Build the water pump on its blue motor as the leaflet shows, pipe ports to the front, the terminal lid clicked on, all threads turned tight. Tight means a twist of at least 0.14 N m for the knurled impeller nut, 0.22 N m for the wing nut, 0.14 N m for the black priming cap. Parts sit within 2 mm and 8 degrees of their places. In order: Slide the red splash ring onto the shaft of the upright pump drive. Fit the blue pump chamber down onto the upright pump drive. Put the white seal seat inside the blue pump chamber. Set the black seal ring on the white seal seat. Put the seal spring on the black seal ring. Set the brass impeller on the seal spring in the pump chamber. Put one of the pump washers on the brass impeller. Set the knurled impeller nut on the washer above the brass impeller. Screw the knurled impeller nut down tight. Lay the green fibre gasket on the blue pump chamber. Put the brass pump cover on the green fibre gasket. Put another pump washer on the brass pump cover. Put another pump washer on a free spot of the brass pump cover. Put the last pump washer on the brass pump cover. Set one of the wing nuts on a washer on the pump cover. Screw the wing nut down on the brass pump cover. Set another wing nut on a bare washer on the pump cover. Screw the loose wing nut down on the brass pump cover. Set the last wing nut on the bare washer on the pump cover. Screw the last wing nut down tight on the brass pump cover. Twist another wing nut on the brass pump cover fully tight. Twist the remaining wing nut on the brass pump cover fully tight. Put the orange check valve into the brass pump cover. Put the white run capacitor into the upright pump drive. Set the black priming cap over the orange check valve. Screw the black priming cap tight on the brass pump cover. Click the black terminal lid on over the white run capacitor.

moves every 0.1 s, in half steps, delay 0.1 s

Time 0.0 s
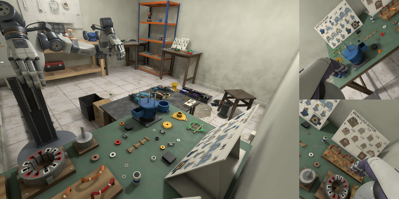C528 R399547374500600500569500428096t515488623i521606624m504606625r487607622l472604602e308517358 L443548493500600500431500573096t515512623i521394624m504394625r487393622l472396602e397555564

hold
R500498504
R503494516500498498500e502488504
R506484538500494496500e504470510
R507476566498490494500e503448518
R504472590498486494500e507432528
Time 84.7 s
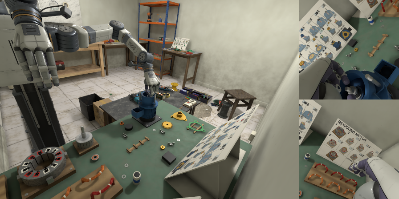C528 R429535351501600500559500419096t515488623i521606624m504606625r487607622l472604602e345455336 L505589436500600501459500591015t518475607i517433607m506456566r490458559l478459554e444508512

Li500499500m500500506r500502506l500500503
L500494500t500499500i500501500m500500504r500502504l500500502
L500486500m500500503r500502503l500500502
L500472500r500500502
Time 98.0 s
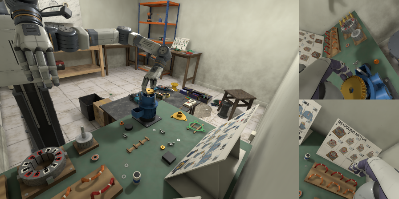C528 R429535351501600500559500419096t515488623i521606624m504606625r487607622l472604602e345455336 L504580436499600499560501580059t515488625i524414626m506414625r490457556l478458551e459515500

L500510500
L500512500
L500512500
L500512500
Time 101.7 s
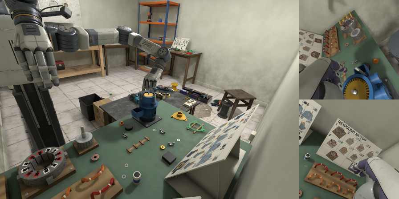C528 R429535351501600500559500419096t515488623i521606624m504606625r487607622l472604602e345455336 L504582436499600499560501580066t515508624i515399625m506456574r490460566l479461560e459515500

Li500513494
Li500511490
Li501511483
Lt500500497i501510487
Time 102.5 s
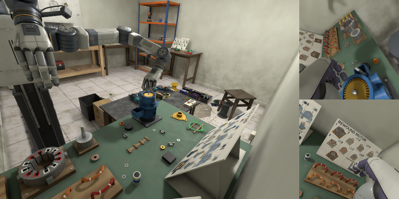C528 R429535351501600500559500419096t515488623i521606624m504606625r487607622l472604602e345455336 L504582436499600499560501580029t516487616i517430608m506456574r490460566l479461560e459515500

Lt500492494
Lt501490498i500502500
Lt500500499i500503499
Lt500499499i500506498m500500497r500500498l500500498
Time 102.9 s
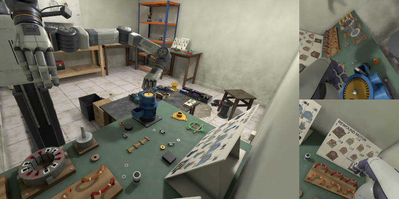C528 R429535351501600500559500419096t515488623i521606624m504606625r487607622l472604602e345455336 L504582436499600499560501580017t517477607i517432608m506457574r490460566l479461560e459515500

Lt501498500i500499500m501500500r500500501l500501500
Lt501496500i500498501m500500501r500500501
Lt501500500i500498501r500500501l500500501
L500498496500498500500t500498500i500499500
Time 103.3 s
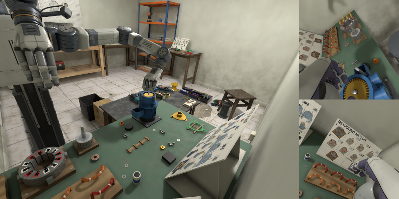C528 R429535351501600500559500419096t515488623i521606624m504606625r487607622l472604602e345455336 L504582436499600499560501580015t517475606i517433608m506457574r490460566l479462559e459515500

L503492480500492500500
L504486460500486500500t500498500
L503490432500478500500
L500502410500472502500
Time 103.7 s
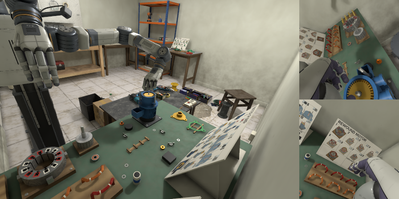C528 R429535351501600500559500419096t515488623i521606624m504606625r487607622l472604602e345455336 L505580432499600499555501584014t517474606i517432608m506457574r490460566l478461560e460515499

L496514394500466502500
L493522384500462500500
L489528381500460500500
L483532383500460500500
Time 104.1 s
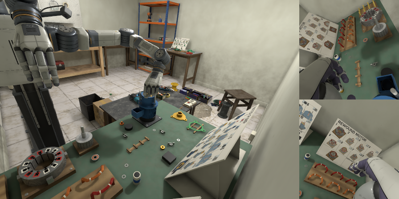C528 R429535351500600500559500419096t515488623i521606624m504606625r487607622l472604602e345455336 L503584408498600500531501595014t517474606i517432608m506457574r490460566l478461560e466519492

L479536385500460500500
L477542387500460500500
L473546389498458500500
L470552393498460500500
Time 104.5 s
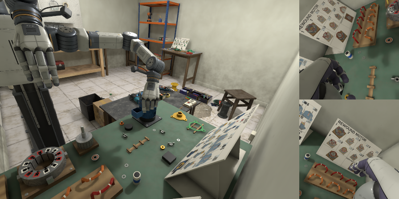C528 R429535351501600500559500419096t515488623i521606624m504606625r487607622l472604602e345455336 L500590388498600500508500600014t517474606i517432608m506457574r490460566l478461560e472524482

L466556399500460500500e529532435
L464562400500460500500e529532425
L462568404498460500500
L462576410498460500500
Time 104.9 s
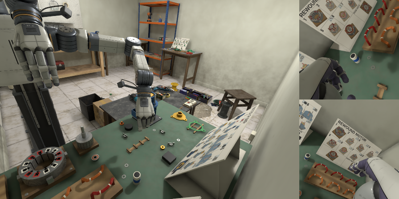C528 R429535351500600500559500419096t515488623i521606624m504606625r487607622l472604602e345455336 L493601368497600499480500598014t517474606i517432608m506457574r490460566l478461560e477531468

L463584424500460500500
L469588437500462498500
L476586455500466498500
L483578471498472498500
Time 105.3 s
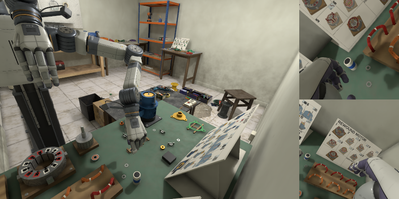C528 R429535351501600500559500419096t515488623i521606624m504606625r487607622l472604602e345455336 L486617354497600498456501590014t517474606i517432608m506457574r490460566l478461560e479543454

L491564488500480500500
L496550496500486500500
L500526498
L500512500
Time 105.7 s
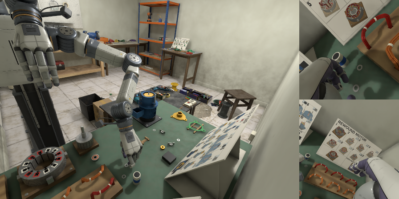C528 R429535351501600500559500419096t515488623i521606624m504606625r487607622l472604602e345455336 L484629351497600497445501583014t517474606i517432608m506457574r490460566l478461560e477550450

hold
hold
hold
L496506494
L492512490
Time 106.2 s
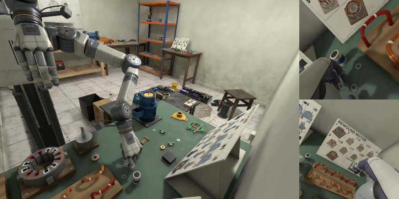C528 R429535351501600500559500419096t515488623i521606624m504606625r487607622l472604602e345455336 L484630351497600497445501583014t517474606i517432608m506457574r490460566l478461560e477550449

L492518490
L496516496
L498510498
L500504500
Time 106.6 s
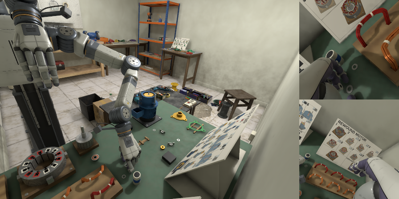C528 R429535351501600500559500419096t515488623i521606624m504606625r487607622l472604602e345455336 L483632349497600497445501583014t517474606i518432607m506457574r490460566l478461560e476552448

hold
hold
Lt500496500i500505500
hold
hold
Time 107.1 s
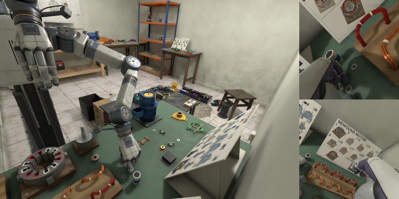C528 R429535351501600500559500419096t515488623i521606624m504606625r487607622l472604602e345455336 L483633349497600497445501583012t517473606i517434607m506457574r490460566l478461560e476552448

L500502500t500497500i500505500
hold
Lt500498500i500505500
Lt500497500i500505500
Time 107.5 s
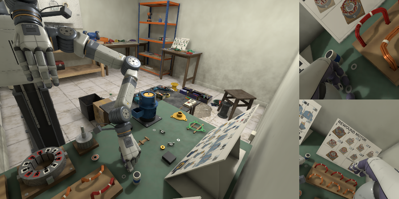C528 R429535351501600500559500419096t515488623i521606624m504606625r487607622l472604602e345455336 L483633349497600497445501583006t517469606i518439608m506457574r490460566l478461560e476552448

hold
Lt500497500i500505500
Lt500500499i500501499
Lt501499498i501502498m500500497r500500498l500500498
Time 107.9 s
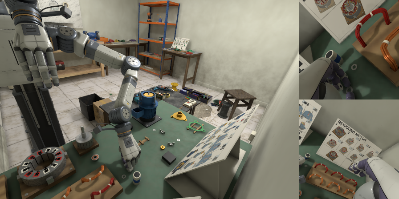C528 R429535351501600500559500419096t515488623i521606624m504606625r487607622l472604602e345455336 L483632349497600497445501583003t517468607i518442608m506457574r490460566l478461560e476552448

Lr500500497l501500497
Lt501497499i501503499m500500497
Lm500500497r500500497l501499497
Lm500500497r500500497
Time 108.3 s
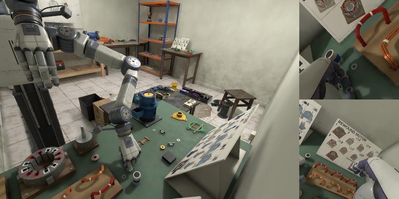C528 R429535351501600500559500419096t515488623i521606624m504606625r487607622l472604602e345455336 L483633349497600497445501583003t518467606i519441607m506457571r490460563l479461557e476552448

L500502500t500498499i500504499m500500497
L500490500
L500472500500498500500r499499499l500500499
L502448504500496500500
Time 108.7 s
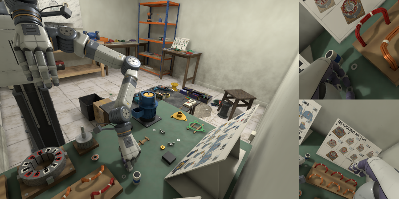C528 R429535351501600500559500419096t515488623i521606624m504606625r487607622l472604602e345455336 L483632349497600497445501583003t518467606i518442608m506457568r490460561l479460555e476551448

L503430512500492500500
L509416530500488500500
L512410547500486500500
L517410565500484500500
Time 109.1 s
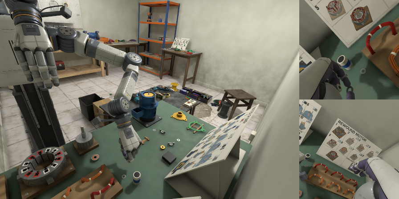C528 R429535351501600500559500419096t515488623i521606624m504606625r487607622l472604602e345455336 L484618353497600497439501580003t518467607i518442608m506457568r490459560l479460554e478544456

L519418577500484500500
L522428585500484500500
L522436591502484500500
L524442595502484502500
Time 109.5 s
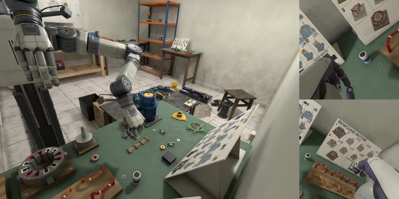C528 R429535351501600500559500419096t515488623i521606624m504606625r487607622l472604602e345455336 L488602368498600496431502572003t518467607i518442608m506457568r490459560l479460554e476533472

L524448599500484502500
L526452601500484500500
L526456605500484500500
L526460603502484500500
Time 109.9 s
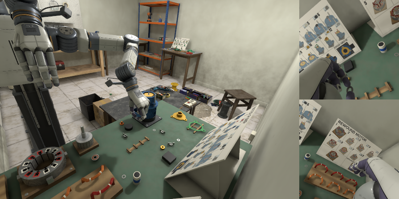C528 R429535351501600500559500419096t515488623i521606624m504606625r487607622l472604602e345455336 L493591390499600496423502563003t518467607i518442608m506457568r490459560l479460554e468521488

L528464607502484500500e441442574
L526468605500484502500e435448569
L528472607500484502500
L528476607500484500500
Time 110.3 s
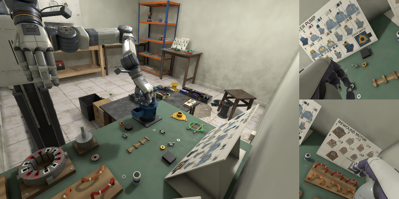C528 R429535351501600500559500419096t515488623i521606624m504606625r487607622l472604602e345455336 L498585409498600496417501556003t518467607i518442608m506457568r490459560l479460554e456510503

L528482607500484500500
L524488599500486500500
L520494585500488500500
L515506563502490500500
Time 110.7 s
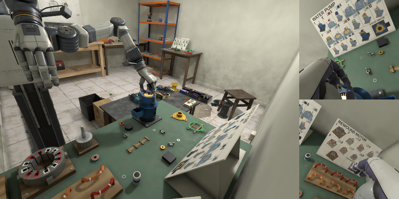C528 R429535351501600500559500419096t515488623i521606624m504606625r487607622l472604602e345455336 L503581429499600495412501547003t518467607i518442608m506457568r490459560l479460554e444501510

L510518540502492500500
L507522520
hold
hold
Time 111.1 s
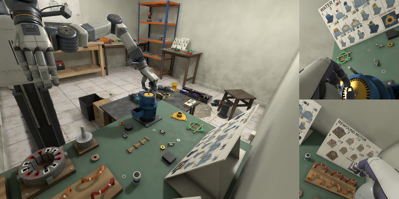C528 R429535351501600500559500419096t515488623i521606624m504606625r487607622l472604602e345455336 L505584436499600496410501543003t518467607i518442608m506457568r490459560l479460554e442500511

hold
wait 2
L498500498
L496500498
L496502498
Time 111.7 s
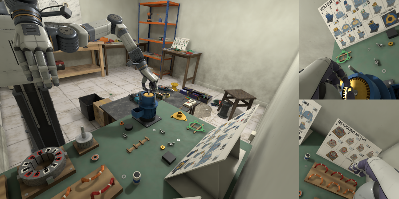C528 R429535351501600500559500419096t515488623i521606624m504606625r487607622l472604602e345455336 L505584436499600496410501543003t518467607i518442608m506457568r490459560l479460554e442500511

L498504500
L500508500
L502510500
L502512500
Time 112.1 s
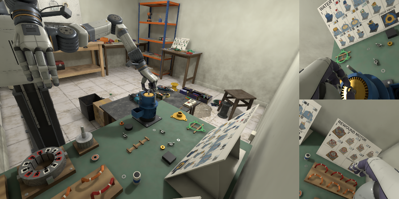C528 R429535351501600500559500419096t515488623i521606624m504606625r487607622l472604602e345455336 L504585436499600496410501543003t518467607i518442608m506457568r490459560l479460554e443501511

L500512500t499498499i501504498
L500510500
L500508500
L500506500
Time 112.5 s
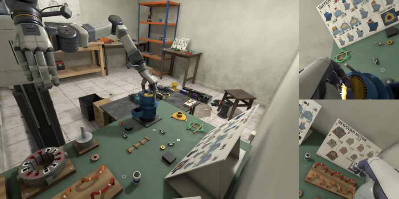C528 R429535351501600500559500419096t515488623i521606624m504606625r487607622l472604602e345455336 L505587436499600496410501543003t517467607i519442608m506457568r490459560l479460554e443501511

hold
hold
hold
Lt500499500i500502499
Lt501500500i500501500
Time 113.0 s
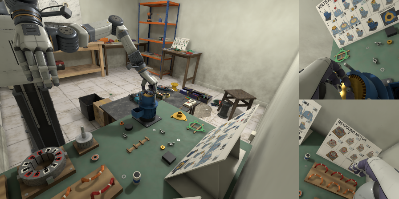C528 R429535351501600500559500419096t515488623i521606624m504606625r487607622l472604602e345455336 L505588436499600496410501543003t517467607i519442608m506457568r490459560l479460554e444502511

Lt500502500i500498500
Lt500505500i500495500
Lt499506500i499492500m500500502r500500502l500500501
Lt500503500m500500504r500501503l500501502
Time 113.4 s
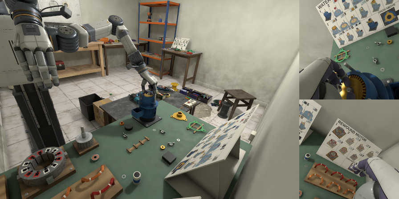C528 R429535351501600500559500419096t515488623i521606624m504606625r487607622l472604602e345455336 L505588436499600496410501543008t517470607i519439608m506457568r490459560l479460554e444502511

Lm500500505r500501504l500501504
Lm500500504l501501504
L500494500i500500499r500500502l501500502
L500486500r500500502l501500502
